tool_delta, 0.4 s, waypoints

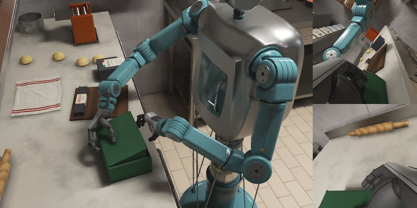R -218 899 898, 43 50 -75, -88 40 -24, 52, tips 19 12 124, 21 81 125, 4 78 124. L -65 901 967, -38 89 24, 50 42 -76, 55, tips 14 -12 124, 21 -82 125, 3 -81 125. Base. Camera 987, -2 62 78, 100 3 0

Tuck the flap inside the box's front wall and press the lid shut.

R493499500500499487502t490499499i500500500m500503501 L512500490497500505501t500500500i500500500m501499500 B499500500
